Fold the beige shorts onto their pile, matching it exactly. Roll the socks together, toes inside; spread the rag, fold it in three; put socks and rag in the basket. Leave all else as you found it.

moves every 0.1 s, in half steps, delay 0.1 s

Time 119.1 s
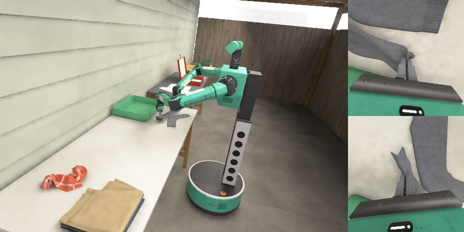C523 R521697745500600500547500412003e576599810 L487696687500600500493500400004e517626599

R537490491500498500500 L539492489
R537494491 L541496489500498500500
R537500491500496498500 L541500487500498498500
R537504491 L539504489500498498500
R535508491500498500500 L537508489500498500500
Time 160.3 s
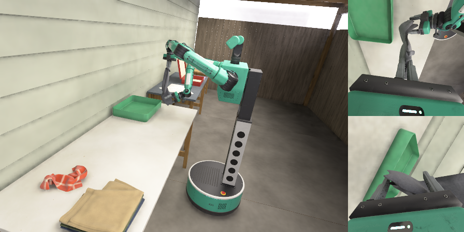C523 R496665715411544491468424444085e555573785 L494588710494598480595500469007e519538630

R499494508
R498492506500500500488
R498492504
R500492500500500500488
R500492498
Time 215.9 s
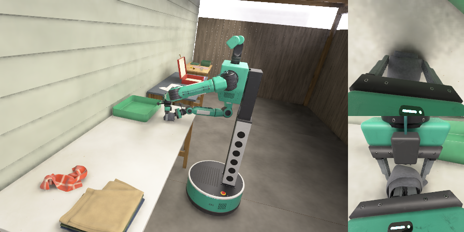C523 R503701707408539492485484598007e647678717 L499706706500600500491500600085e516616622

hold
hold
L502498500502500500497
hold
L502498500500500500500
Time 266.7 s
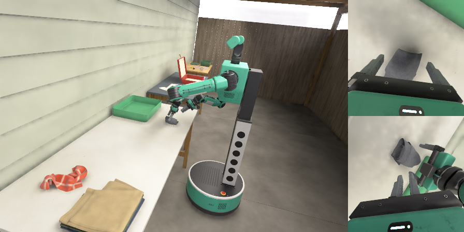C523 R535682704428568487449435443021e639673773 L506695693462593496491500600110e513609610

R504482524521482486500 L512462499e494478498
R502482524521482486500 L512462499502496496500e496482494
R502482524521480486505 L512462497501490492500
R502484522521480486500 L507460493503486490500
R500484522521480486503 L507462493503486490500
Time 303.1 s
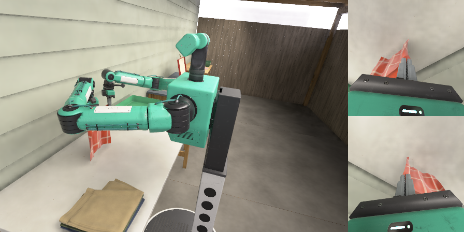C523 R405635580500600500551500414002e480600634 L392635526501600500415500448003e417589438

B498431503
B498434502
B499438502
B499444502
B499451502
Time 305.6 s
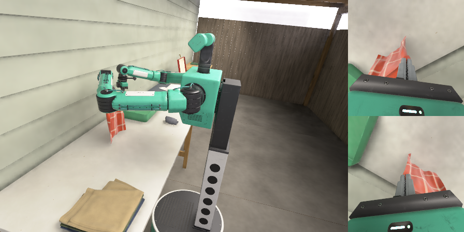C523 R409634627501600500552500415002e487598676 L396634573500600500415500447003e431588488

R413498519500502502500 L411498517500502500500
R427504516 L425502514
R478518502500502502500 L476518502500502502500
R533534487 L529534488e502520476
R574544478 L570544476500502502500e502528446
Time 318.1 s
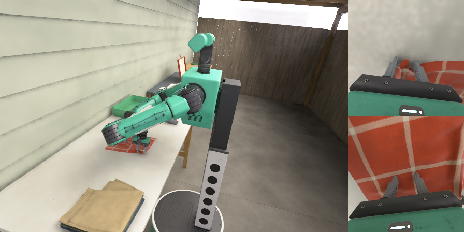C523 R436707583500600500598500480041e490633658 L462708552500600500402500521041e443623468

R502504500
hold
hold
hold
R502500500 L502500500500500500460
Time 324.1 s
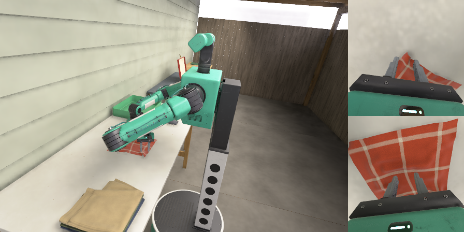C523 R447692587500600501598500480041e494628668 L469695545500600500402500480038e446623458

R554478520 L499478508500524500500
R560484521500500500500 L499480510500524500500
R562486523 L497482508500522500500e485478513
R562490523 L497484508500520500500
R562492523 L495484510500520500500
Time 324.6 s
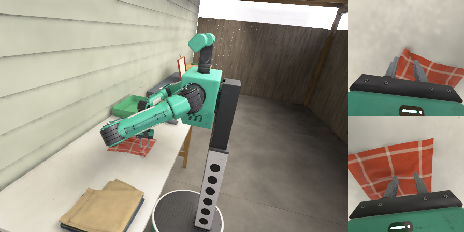C523 R461688593499600500598501480041e502627677 L468690548500600500400500501038e443618461

R562494523e533492533 L495486510500520500500
R558496521e531490530 L497488510500518500500
R550498518 L499492508500516500500
R545498514 L497492506500514500500
R539500513 L498494504500512500500
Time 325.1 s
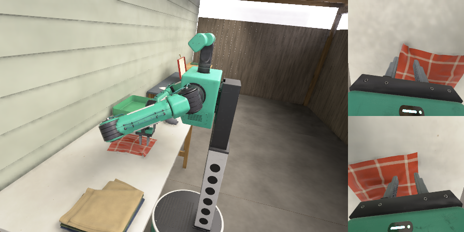C523 R475687598499600500598501480041e511626684 L467687550500600500401500517038e441615463

R531498510 L500494504500508500500
R518498505 L500496502
L500498500500502502500
hold
hold
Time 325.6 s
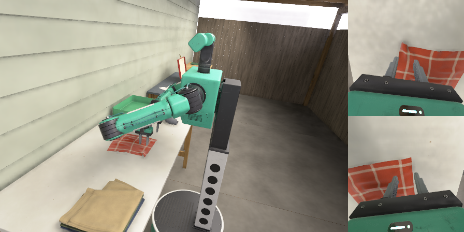C523 R479687600500600501598500480041e514626686 L466687551499600500402499521038e440615464

hold
hold
R496502502500500500510 L498502500500500500509
R493506507500500500521 L494506500500500500517
R487510509 L490510501
R485512509500502500511 L488512501500502500507
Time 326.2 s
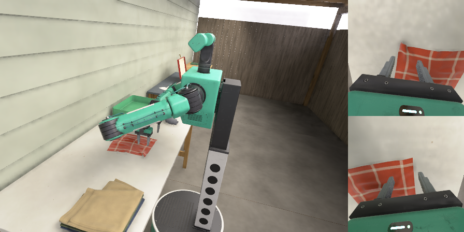C523 R477689601500600500598500480062e514626687 L465688551500600500402500521055e441615464

R483514511 L486516501
R481516514500502500511 L486518501500502500508
R481518514 L484520501500502500500
R481520514500502500510 L484522501502504500507
R481524512 L484524499
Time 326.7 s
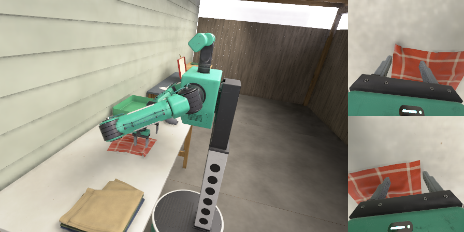C523 R472693605500600500598500478094e515626687 L461693552500600500403500523077e441616464

R483524509498502502511 L488524499500502500508
R485526507500502502500 L490528501500502500500
R487528507500502500500 L494528502500504500500
R492530505500502500500 L496528500
R496530502 L498526498
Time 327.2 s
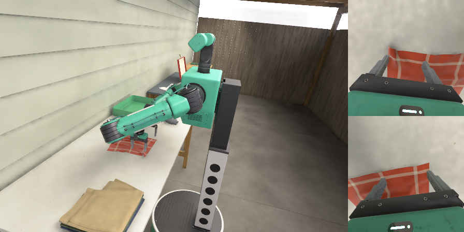C523 R468701607500600500597500476105e515628686 L458701552500600500403500526085e442619465

R498526500 L502526498
R498524500 L504522500
R498520500 L504518500
R500514498 L502514498
R502506498
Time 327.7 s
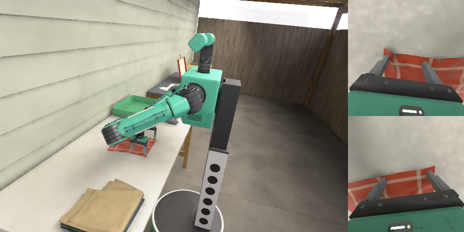C523 R467707607500600500597500476105e516631684 L458707552500600500403500526085e443622466

hold
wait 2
R502500500
L500500500
R502502500 L502502500
R502504500 L502504500
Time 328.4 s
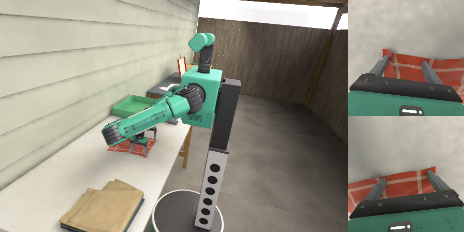C523 R467708607500600500597500476105e516631684 L458707552500600500403500526085e443623466

R502504498 L502504500
R500504498 L502504500
L502504498
R502504500 L502504498
R502504500 L502504498500500500503
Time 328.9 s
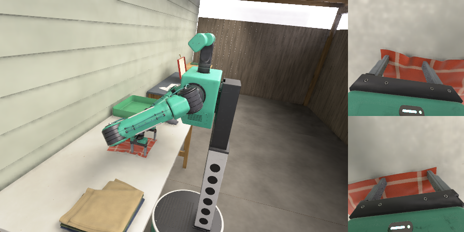C523 R467709607500600500597500476105e516631684 L458708552500600500403500526085e444623466

R502502502 L502504496
R502504504 L503504492500500500504
R502504506 L503504490
R504502506 L505504490500498498504
R504502506 L505504490
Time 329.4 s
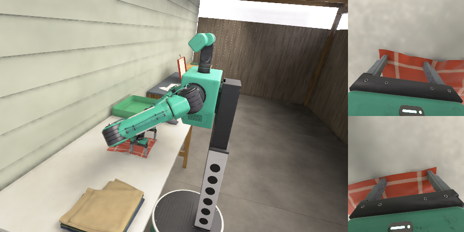C523 R467709608500600500597500476105e516631685 L458708551500600500403500526096e444623464

R504504506 L505504490500500500503
R502504506 L505504490
R502502506 L505504490498500498504
R502502506 L505504490
R504504506 L505504488500500500504
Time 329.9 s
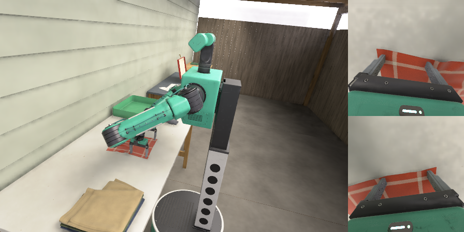C523 R468709609500600500597500476105e517631685 L459708549500600500403500525103e444623463

R505504508 L505504488
L505504488
R502502506
hold
hold
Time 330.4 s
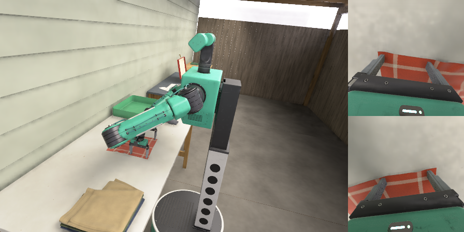C523 R468709610500600499597500476105e518630686 L459708547500600501403500525107e445623461

hold
R502496504 L504498496
R502490504 L504490496
R502480502 L502482498
R502474498500500500485 L502474500500500500485
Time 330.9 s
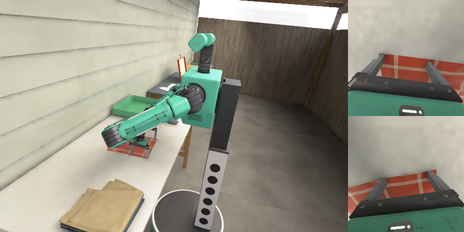C523 R468707610500600500597500476105e518630687 L459707547500600500403500525107e445622460

R504470498 L504472500
R506470498500500500485 L506470498500500500471
R508470495500498500500 L508472497500498500500
R513472493500496500485 L512474499498496500485
R517474493502496500500 L518476499498496500500
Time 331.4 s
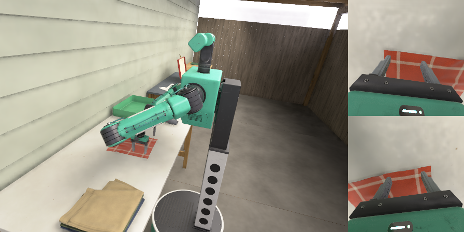C523 R470700609500600500597500478060e518627688 L461700546500600500403500524062e444619459

R521478490500496500485 L520478498500496500485
R525482488500496500500 L524480498500494498500
R527484486500496500487 L526484498500494498485
R527486486502496500500 L528488498500496500500
R527488486502496500500 L526490498498496500500
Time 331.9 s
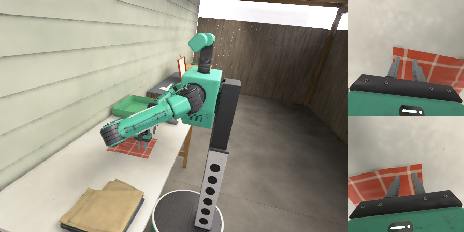C523 R475695606500600500598500481032e518627689 L467695546500600500402500519032e444619459

R525492486500496500500 L524490498498496500500
R523494488500496500500 L522492500500496500500
R519494490 L520494500
R515494491500498500500 L516496499500498500500
hold
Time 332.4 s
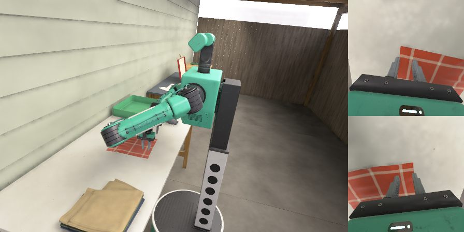C523 R481694604500600501599500484032e518627688 L472694546501600499401501517032e444621460

L504498500
L502498500
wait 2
R502504500 L502504500
R502510500 L500510500500500500503
R502516500 L500516500
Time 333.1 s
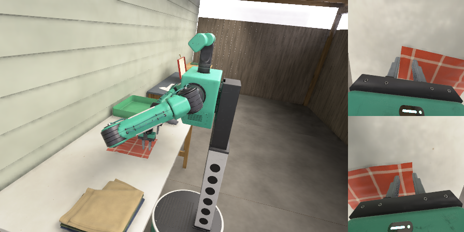C523 R481695604500600500599500484032e519628688 L472695546501600499401501516035e445621460

R500520498500500500503 L500520500e500504504
R500524498 L502524500e500506504
R502528500 L500526500
R502528500500502500500 L500528500502502502500
R500526500 L500526500
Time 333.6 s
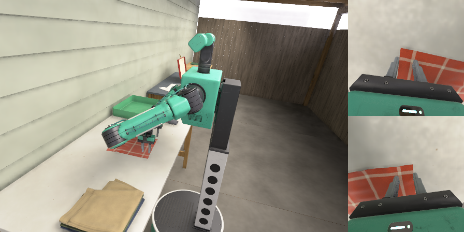C523 R481702604500600501599500483035e519631687 L472701546500600500401500517035e445624461

R500524498 L500524498
R500522498 L498522500
R500518500 L500518500
R500514500498500500500 L500512500
L502506498
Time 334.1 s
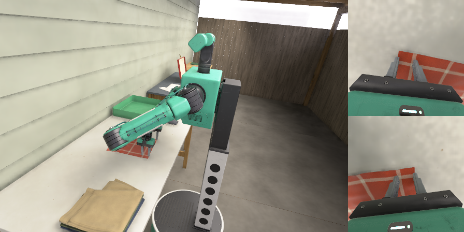C523 R480707604500600500599500483035e520633686 L471707547500600500402500517035e447626461

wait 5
R502500498
hold
hold
hold
L500500500
R500502498 L500502500
R500504498 L502504500
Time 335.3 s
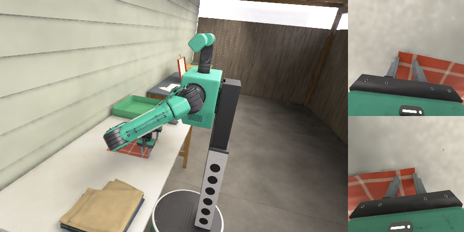C523 R480708603500600500599500483035e520633686 L471707546500600500401500517035e447626461

R502504500 L502504500
R502504500 L502504500
R502504500 L502504498
L502504498
hold
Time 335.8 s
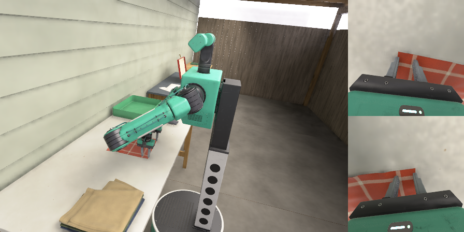C523 R480709603500600500599500483035e520633685 L471708546500600500402500517035e447627461

R502502498
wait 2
R502502500500500500496 L500502500500500500496
R500502500
R498502500500500500496 L498504498500500500497
L496504500
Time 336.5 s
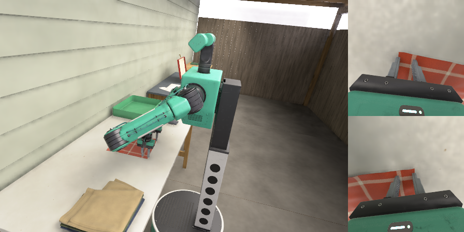C523 R480709603500600500599500483027e520633685 L471708547500600500402500517028e447627462

R496504500500500500496 L496504500500500500496
L496504500
R496504500500500500497 L496504498500500500496
R496504500 L494504498
R494504502500502500495 L496504498500500500496
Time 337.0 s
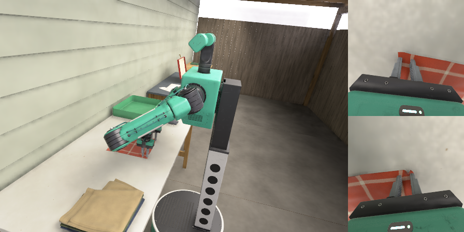C523 R479709603500600500599500483021e520633685 L470708547500600500402500517021e447627462

R494504502 L496504500
R496502502500500500497 L496504500500500500496
R496502502 L496502498
R496504502500500500496 L496504498500500500497
R494504502 L496504498
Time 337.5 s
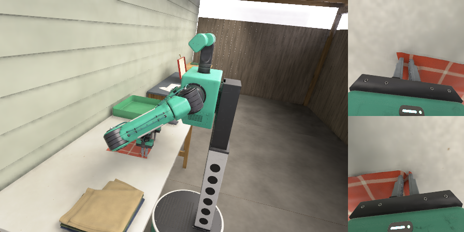C523 R478709604500600500599500483010e519633685 L469708547500600500402500517011e447626462

R494504500500500500495 L496504500500500500495
R494504500500500500495 L494504500500500500495
R496502502 L494502500500500500495
hold
L498504498
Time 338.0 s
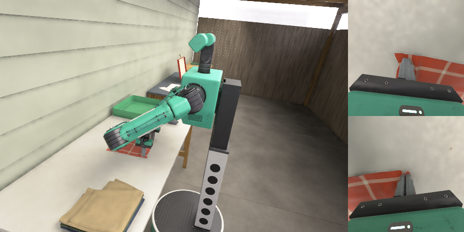C523 R477709604501600499599499483003e519633685 L468708547500600500402500518000e446626462

R500504500 L500504498
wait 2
L504504498
L510504497
L514504497
L516504495
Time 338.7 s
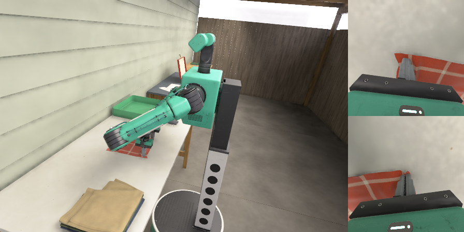C523 R477709604501600499599499483003e519633685 L468708547500600500402500518000e447627462

L516504495
L516502495
L510498497
L506494498500500500520
L502494498
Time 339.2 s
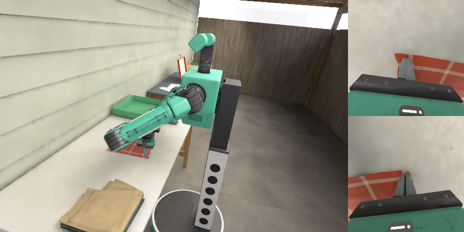C523 R477709604501600499599499483003e519633685 L471708547500600500402500518000e447627461

hold
L500498500
L500500500500500500517
L500502500
hold
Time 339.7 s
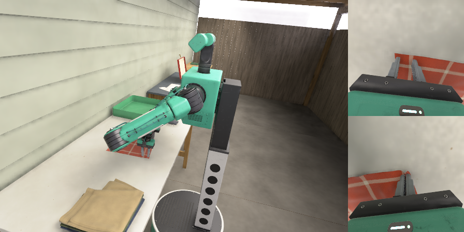C523 R477709604501600500599499483003e519633685 L471708546500600500402500517037e447627461

L502502500
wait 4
L500502500
L500506500
L502508500
hold
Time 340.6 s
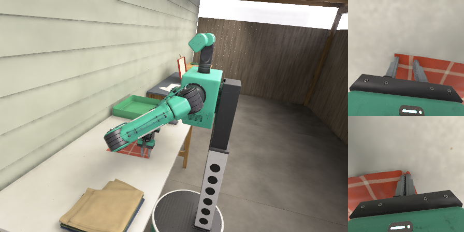C523 R477709604501600500599499483003e519633685 L471709547500600500402500517037e447627461

hold
L502506498
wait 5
L500506500500500500497
hold
hold
hold
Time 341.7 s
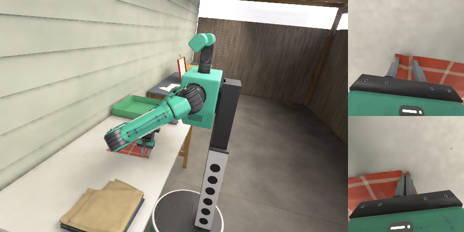C523 R477709604501600500599499483003e519633685 L471709547500600500402500518034e447627462

L500504498500500498497
hold
L500506498
hold
L500506498500500500497
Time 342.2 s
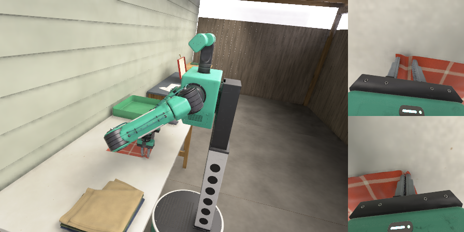C523 R477709604501600499599499483003e519633685 L471708547500600500402500518031e447627461

L498506498
hold
hold
L500506498500500500497
L498506498
hold
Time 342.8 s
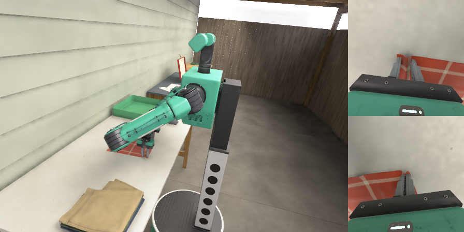C523 R477709604501600499599499483003e519633685 L470709547500600500402500518025e447627461

hold
L500506498500500500497
L498506498
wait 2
L500506498500498500497
L498506498
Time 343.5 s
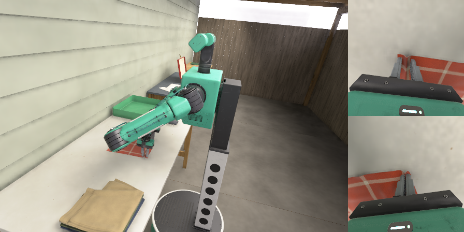C523 R477709604501600499599499483003e519633685 L470709547500600500402500517019e447627461

hold
hold
L500506498500500500497
L498504498
hold
L500506498
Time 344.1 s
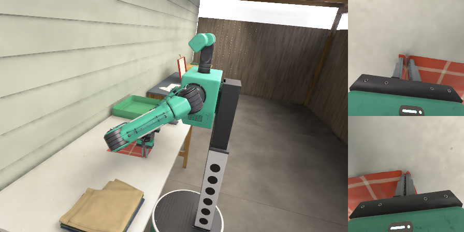C523 R477709604501600499599499483003e519633685 L469708547500600500401500517016e447627461

L500506498500500500496
L498506498
hold
hold
L498506498500500500497
hold
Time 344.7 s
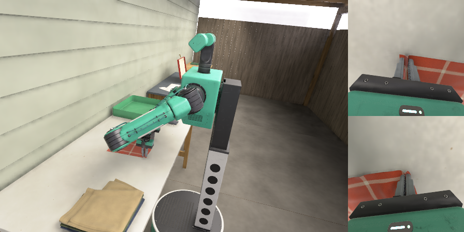C523 R477709604501600499599499483003e519633685 L469709547500600500401500517007e447627461

L500504498
hold
L498506498500500500495
hold
hold
hold
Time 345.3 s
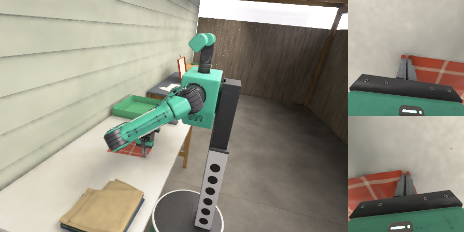C523 R477709604501600499599499483003e519633685 L469708547500600500402500517003e447627461

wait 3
L500504498
hold
hold
R498498500502498500500 L498500498498496500500
R498492500502494500500 L496494498498492498500
R496486500500496498500 L496488500
R498482500500498496500 L498482500500498496500
R496480500500500496500 L498478500500500494500
R496478500500500494500 L496478500499500492500
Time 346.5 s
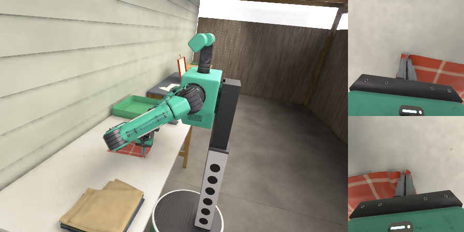C523 R476706604503600500599497486003e517632685 L468706547503600499401503514003e446625461

R492478501499500492500 L494480500499500492500
R490480501499500488500 L492480501499500490500
R490480501499500486500 L488480501497500486500
R486478501499500484500 L486478501497500482500
R484478501496500480500 L484478503498500480500
